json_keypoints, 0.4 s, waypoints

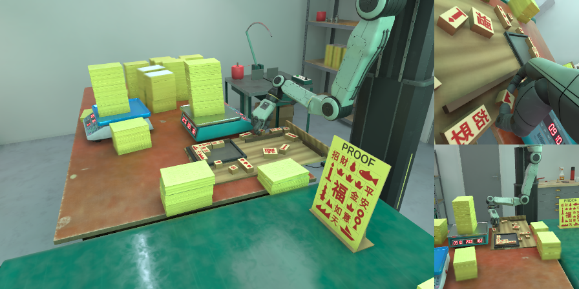R 176 -456 807, 4 -21 -98, 98 21 0, 12, tips 23 34 129, 24 77 131, 8 53 77, -13 50 69. Base. Camera 1111 614 1439, -48 -76 -44, -83 55 -4
{"arm": {"points": [170.5, -431.3, 923.8, 159.9, -459.7, 806.6, 191.3, -452.9, 806.5], "thumb": [22.6, 33.9, 128.6], "index": [23.6, 77.3, 130.7], "middle": [8.3, 53.0, 77.2], "ring": [-13.3, 49.7, 69.0]}, "base": [0.0, 0.0, 0.000]}

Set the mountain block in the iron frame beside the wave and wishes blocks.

{"arm": {"points": [196.0, -427.3, 962.5, 189.4, -452.9, 845.1, 209.3, -451.4, 845.3], "thumb": [23.8, 42.3, 124.9], "index": [25.5, 67.2, 125.8], "middle": [8.3, 54.0, 75.2], "ring": [-13.3, 51.7, 68.0]}}
